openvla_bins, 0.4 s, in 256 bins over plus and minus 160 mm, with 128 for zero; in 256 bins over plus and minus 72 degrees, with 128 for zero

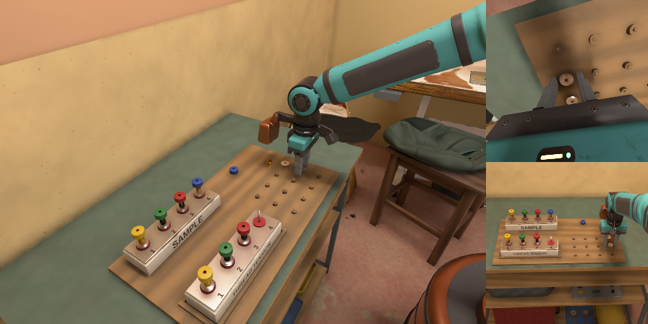R 175 14 865, 5 81 59, -56 51 -66, 37. Camera 1279, -4 -81 -59

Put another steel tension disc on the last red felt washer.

128 128 128 129 128 128 0
